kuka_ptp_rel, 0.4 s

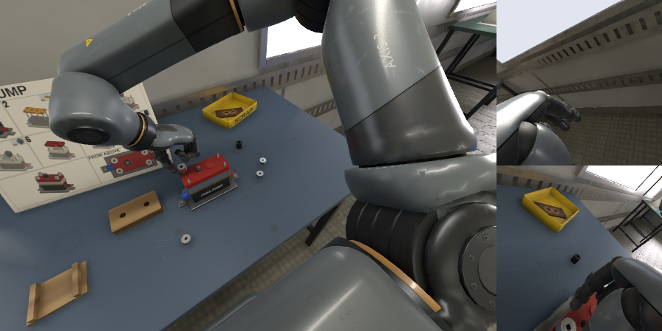R joints 126 44 -109 101 -77 95 -42, 468 -63 952, 0 1 -100, 35 -94 -1, 15, tips 17 24 124, 25 69 125, 6 43 74, -13 40 66. L joints -35 59 64 135 60 -101 45, 313 566 1011, 0 1 -100, -70 -71 -1, 96, tips 17 13 122, 29 -106 123, 6 -107 125, -18 -107 121. Torso joints 533. Base. Camera 117 -41 1286, 57 -35 -74, -52 -85 0

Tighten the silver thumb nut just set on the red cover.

R: PTP_REL {A1 -1.93, A2 17.66, A3 3.88, A4 17.05, A5 -17.63, A6 -21.39, A7 -38.25}
